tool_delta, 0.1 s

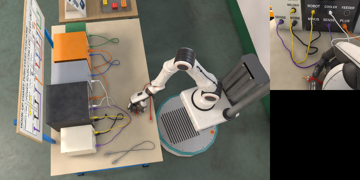R 53 1674 496, -5 85 -53, -100 0 8, 0, tips 25 51 154, 28 80 157, 9 62 98, -14 57 87, -30 57 79. Base. Camera 1683, 2 93 38, 100 -3 0

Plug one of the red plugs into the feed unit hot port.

R509501486500500500500t500507497i499493497m500500496r500501496l500501497 B500500500
